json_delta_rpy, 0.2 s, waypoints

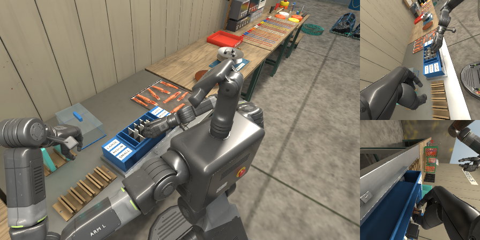R 364 49 986, 75 25 -62, -26 96 7, 8, tips 15 28 125, 16 59 126, 7 44 68, -10 42 60, -21 40 55. L 261 380 1181, 0 0 -100, -64 77 0, 10, tips 15 -29 124, 16 -65 126, 6 -43 74, -10 -40 66, -21 -40 59. Base. Camera -263 421 1753, 54 -50 -68, -63 -78 7

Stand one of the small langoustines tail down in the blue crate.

{"right": {"position": {"x": -0.1, "y": 0.5, "z": -0.2}, "grip": 0.12, "thumb": {"thumb_x": -1.3, "thumb_y": -3.4, "thumb_z": 0.0}, "index": {"index_x": 0.0, "index_y": -0.4, "index_z": 0.0}, "ring": {"ring_x": -0.1, "ring_y": 0.0, "ring_z": -0.1}, "little": {"little_x": 0.4, "little_y": 0.0, "little_z": 0.0}}, "left": {"position": {"x": 0.2, "y": 0.1, "z": -0.1}, "rotation": {"roll": 0.0, "pitch": 0.1, "yaw": 0.0}, "thumb": {"thumb_x": -0.1, "thumb_y": 0.2, "thumb_z": 0.0}, "index": {"index_x": 0.6, "index_y": -0.2, "index_z": 0.0}, "middle": {"middle_x": 0.0, "middle_y": -0.1, "middle_z": 0.2}, "ring": {"ring_x": -0.1, "ring_y": -0.6, "ring_z": -0.5}, "little": {"little_x": 0.2, "little_y": 0.0, "little_z": -0.6}}}
